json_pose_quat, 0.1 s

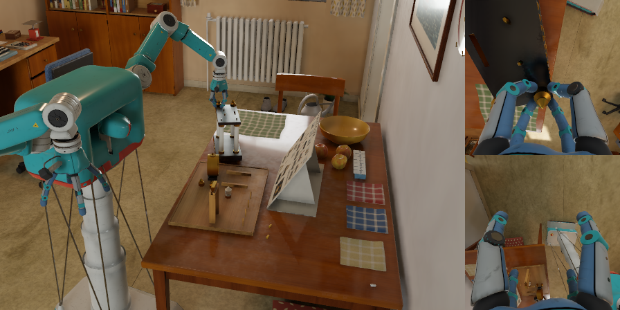R 360 -482 1209, -1 0 -100, -76 65 1, 126, tips 0 -73 123, 72 0 123, 0 72 123, -72 0 123. L 200 700 963, -1 0 -100, -46 -89 1, 26, tips 0 20 123, 20 0 123, 0 -20 123, -19 0 123. Base. Camera 1064 -1227 1847, -33 81 -48, 92 39 2
{"right": {"position": [0.360, -0.482, 1.209], "rotation": [0.003, 0.420, -0.907, -0.002], "gripper": 0.126, "thumb": [0.000, -0.073, 0.123], "index": [0.072, 0.000, 0.123], "middle": [0.000, 0.072, 0.123], "ring": [-0.072, 0.000, 0.123]}, "left": {"position": [0.200, 0.700, 0.963], "rotation": [0.002, 0.972, -0.237, -0.005], "gripper": 0.026, "thumb": [0.000, 0.020, 0.123], "index": [0.020, 0.000, 0.123], "middle": [0.000, -0.020, 0.123], "ring": [-0.019, 0.000, 0.123]}, "base": [0.000, 0.000, 0.000]}

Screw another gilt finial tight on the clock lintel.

{"left": {"rotation": [0.001, 0.973, -0.229, -0.004], "gripper": 0.038, "thumb": [0.000, 0.025, 0.123], "index": [0.026, 0.000, 0.123], "middle": [0.000, -0.026, 0.122], "ring": [-0.025, 0.000, 0.122]}}
